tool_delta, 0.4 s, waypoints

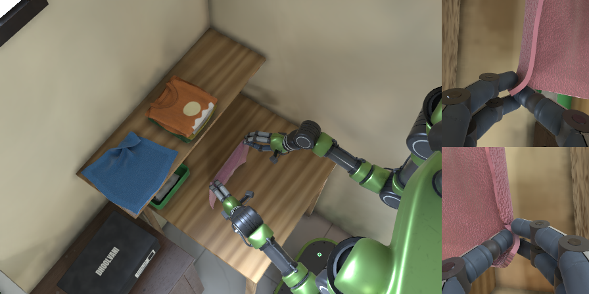R 42 1461 738, -93 27 26, -23 -96 17, 0, tips 0 -10 146, 12 5 147, -12 5 149. L -79 1461 563, -55 27 79, 23 96 -17, 0, tips 0 6 145, 12 -6 147, -12 -1 145. Base. Camera 2493, -4 90 44, 100 4 0

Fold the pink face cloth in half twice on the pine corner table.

R512451465507500502501t500516493i500489495m500485493 L512549466493500497500t500486493i500512495m500508496 B500500500
